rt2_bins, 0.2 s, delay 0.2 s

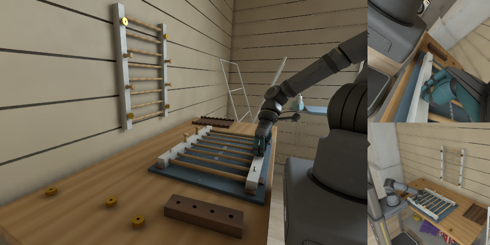R 244 -162 55, 0 0 -100, 34 94 0, 2, tips 14 31 103, 20 42 104, 6 50 104. Base. Camera 216 474 309, 45 -86 -24, -89 -46 0

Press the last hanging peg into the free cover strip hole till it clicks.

0 128 128 129 128 128 128 138 127 124 128 128 132 128 128 131 128 128 128 128
